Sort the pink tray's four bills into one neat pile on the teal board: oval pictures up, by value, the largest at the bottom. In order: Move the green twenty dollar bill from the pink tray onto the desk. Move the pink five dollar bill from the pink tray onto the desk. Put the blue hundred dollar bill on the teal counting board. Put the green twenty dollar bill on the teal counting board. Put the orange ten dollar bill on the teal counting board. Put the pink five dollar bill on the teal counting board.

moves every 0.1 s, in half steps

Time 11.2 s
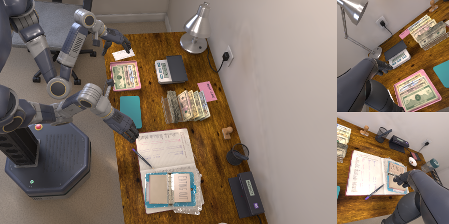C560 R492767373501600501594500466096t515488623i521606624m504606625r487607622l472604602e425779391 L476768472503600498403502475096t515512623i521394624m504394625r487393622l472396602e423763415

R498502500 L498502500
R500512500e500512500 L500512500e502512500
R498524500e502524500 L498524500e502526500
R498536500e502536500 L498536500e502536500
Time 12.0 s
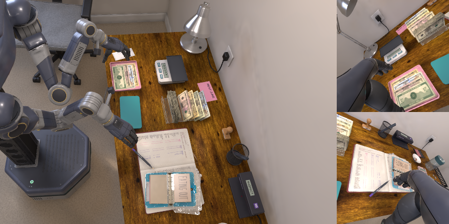C560 R492782373501600501594500466096t515488623i521606624m504606625r487607622l472604602e423792390 L476783472503600498403502475096t515512623i521394624m504394625r487393622l472396602e422776415

R498536500e504538501 L498536500e502538500
R498538500e502540500 L498538500e502540500
R498540500e502540500 L498540500e502540500
R498540500e502542500 L498540500e500542500
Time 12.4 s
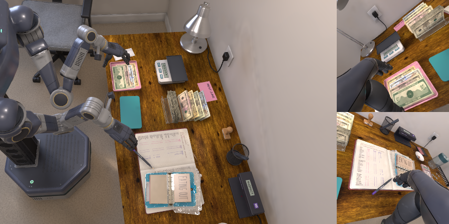C560 R492791373501600501594500466096t515488623i521606624m504606625r487607622l472604602e423801390 L476792472503600498403502475096t515512623i521394624m504394625r487393622l472396602e422785415

R498538500e502540500 L498540500e502540500
R498538500e502540500 L498540501e502540500
R498538500e501540502 L498538501e502540500
R498532501e507536506 L498532500e506536499
